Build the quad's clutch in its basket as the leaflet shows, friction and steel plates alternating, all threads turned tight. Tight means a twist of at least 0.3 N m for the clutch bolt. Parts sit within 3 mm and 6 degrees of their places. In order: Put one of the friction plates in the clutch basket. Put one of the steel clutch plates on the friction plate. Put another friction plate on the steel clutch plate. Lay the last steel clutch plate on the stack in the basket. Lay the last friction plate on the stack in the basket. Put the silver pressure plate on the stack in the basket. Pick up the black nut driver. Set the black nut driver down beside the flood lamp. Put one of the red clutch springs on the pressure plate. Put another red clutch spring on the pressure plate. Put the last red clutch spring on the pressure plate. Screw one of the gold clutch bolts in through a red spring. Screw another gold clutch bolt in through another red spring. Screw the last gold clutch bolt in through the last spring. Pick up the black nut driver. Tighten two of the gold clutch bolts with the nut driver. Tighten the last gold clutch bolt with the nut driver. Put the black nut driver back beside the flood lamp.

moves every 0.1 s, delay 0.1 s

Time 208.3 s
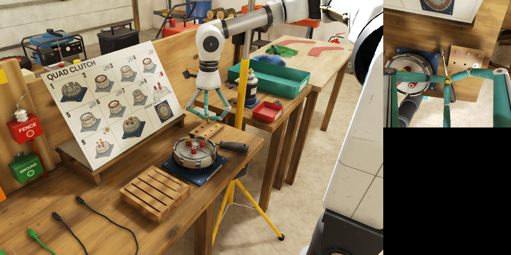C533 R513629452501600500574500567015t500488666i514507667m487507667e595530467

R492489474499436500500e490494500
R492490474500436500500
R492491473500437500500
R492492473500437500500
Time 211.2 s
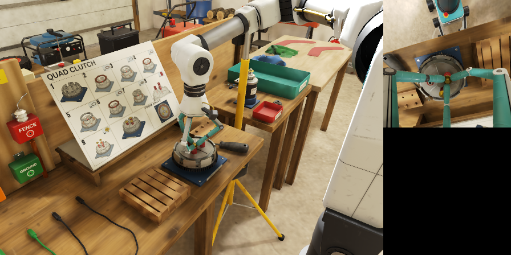C533 R502634419500600500401500487015t500488666i514507667m487506667e572531464

hold
hold
R500501498
R500503498500504500500t500506497i491495495m508495496
R500503498500524500500t500505497i492495495m508496496
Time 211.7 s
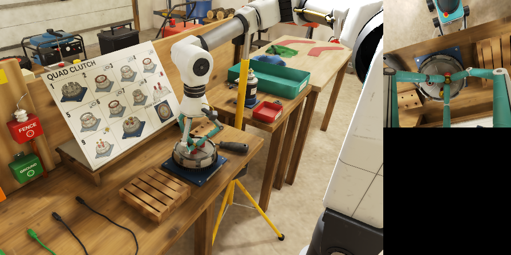C533 R502635419500600500401500487015t500488666i514507667m487506667e572532464

R500502498500548500500t500505498i492495496m507496496
R501502498500568500500i493496496e504505501
R500502498500577500500t500504498
R500502498501581500500
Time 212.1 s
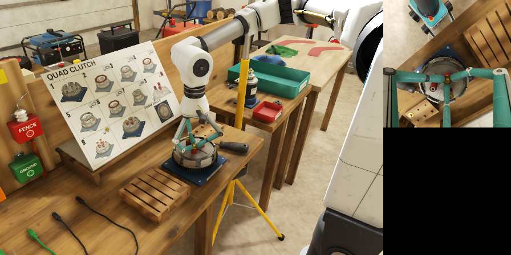C533 R502635419500600500410500544015t500488665i514507667m487506667e572533464

R500502498501582500500i493496497m506496497e501505500
R500501498501582500500
R500501498500582500500
R500501499500582500500e504504501
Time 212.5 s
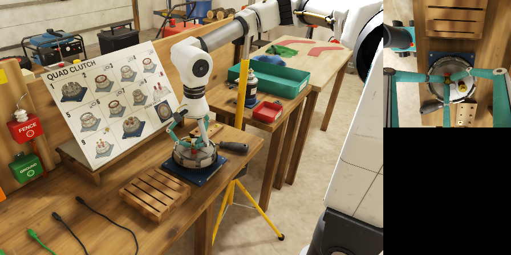C533 R502635419500600500477500597015t500488665i514507666m487506667e572534464

R500501499500582500500
R500501499501582500500
R500501499501582500500
R500502499501582500500e504505501
